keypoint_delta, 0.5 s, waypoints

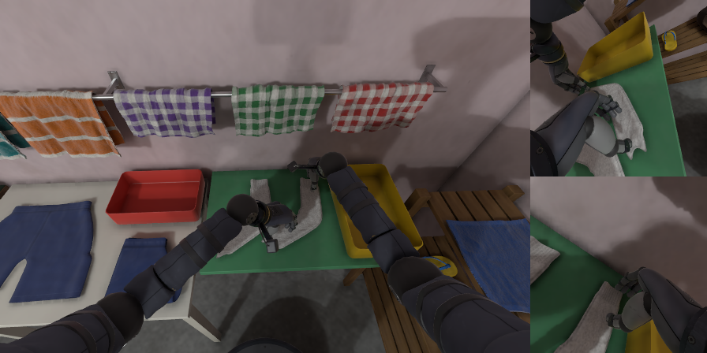R 164 663 532, 0 100 -1, 2 1 100, 48, tips 15 16 124, 21 79 126, 4 81 125, -12 79 122, -28 80 109. L 46 668 337, 0 100 0, -86 0 -52, 52, tips 15 -13 124, 21 -81 126, 4 -78 126, -12 -79 122, -27 -80 109. Base. Head 0 50. Camera 1534, 0 77 64, 100 0 0

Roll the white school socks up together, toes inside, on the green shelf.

R496511509499500506500500497t500501500i500498500m500496500r500499500l500498500 L504505500510500506490500494t500494500i500506500m500502500r500501500l499501500 B500500500 E501500
